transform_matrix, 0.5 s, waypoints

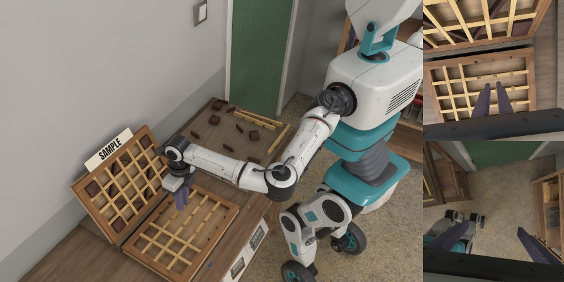R 297 -326 317, 0 0 -100, 0 -100 0, 128. L 225 674 78, 0 1 -100, 33 -94 -1, 17. Base. Camera -425 1073 1070, 57 -46 -68, -63 -78 0
right matrix: 1.000 -0.001 0.000 0.297 -0.001 -1.000 -0.001 -0.326 0.000 0.001 -1.000 0.317; gripper: 0.128
left matrix: 0.944 0.329 -0.002 0.225 0.329 -0.944 0.011 0.674 0.002 -0.011 -1.000 0.078; gripper: 0.017
base: 0.000 0.000 0.000

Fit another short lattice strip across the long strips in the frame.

right matrix: 1.000 -0.001 0.001 0.297 -0.001 -1.000 0.000 -0.326 0.001 0.000 -1.000 0.317
left matrix: 0.935 0.355 -0.003 0.298 0.355 -0.935 0.001 0.488 -0.003 -0.002 -1.000 0.078; gripper: 0.016
